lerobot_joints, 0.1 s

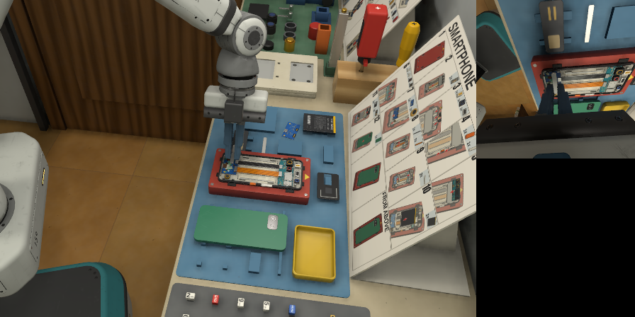R joints -10 30 104 -20 58 -49, 554 18 57, -11 -32 -94, 95 -32 0, 6. Torso joints 355. Base. Camera 428 -581 681, 15 67 -72, 98 -20 2
{"j1.pos": -9.8, "j2.pos": 29.5, "j3.pos": 103.6, "j4.pos": -20.2, "j5.pos": 58.3, "j6.pos": -49.0, "grip.pos": 6, "t1.pos": 355.0, "forward.pos": 0.0, "left.pos": 0.0, "turn_left.pos": 0.0}

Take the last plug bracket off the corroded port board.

{"j1.pos": -13.9, "j2.pos": 29.3, "j3.pos": 103.7, "j4.pos": -19.0, "j5.pos": 59.6, "j6.pos": -45.8, "grip.pos": 6, "t1.pos": 355.0, "forward.pos": 0.2, "left.pos": 0.0, "turn_left.pos": 0.0}
